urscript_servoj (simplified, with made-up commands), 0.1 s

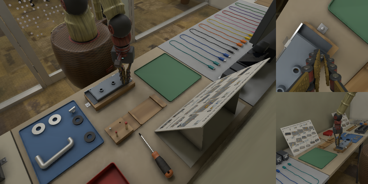R joints 15 -2 39 111 1 31 -134, 432 -101 888, 0 1 -100, 88 47 1, 7. Torso joints 192. Base. Camera 826 -517 1479, -39 50 -77, 80 60 -1
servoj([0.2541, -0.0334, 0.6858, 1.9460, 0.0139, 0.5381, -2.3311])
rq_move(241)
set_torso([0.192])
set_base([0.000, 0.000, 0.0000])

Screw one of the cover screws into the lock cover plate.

servoj([0.2507, -0.0401, 0.6864, 1.9539, -0.0073, 0.5363, -1.7859])
rq_move(254)
set_base([0.000, 0.000, -0.0001])
